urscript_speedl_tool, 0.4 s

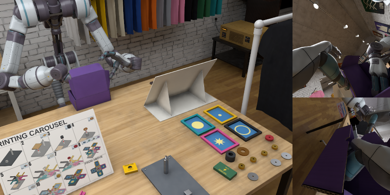R -398 885 1445, 31 78 -54, 90 -5 44, 85, tips 18 5 153, 27 110 154, 6 110 154. L -277 700 1526, -55 21 -81, 32 95 3, 116, tips 19 11 152, 30 -125 155, 6 -124 155. Base. Camera 907, -2 52 85, 100 4 0

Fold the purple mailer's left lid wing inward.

speedl(in_tool([0.000, 0.000, 0.000, 0.00, 0.00, 0.00]), a=5) # right
rq_move(110) # right
set_thumb([-0.002, -0.006, 0.001]) # right
set_index([-0.001, 0.006, 0.001]) # right
set_middle([0.000, 0.003, 0.000]) # right
speedl(in_tool([0.055, -0.062, 0.091, 0.00, 0.00, 0.00]), a=5) # left
rq_move(0) # left
set_thumb([0.005, 0.015, -0.007]) # left
set_index([0.000, -0.015, -0.002]) # left
set_middle([0.000, -0.013, 0.000]) # left
set_base([0.000, 0.000, 0.000])
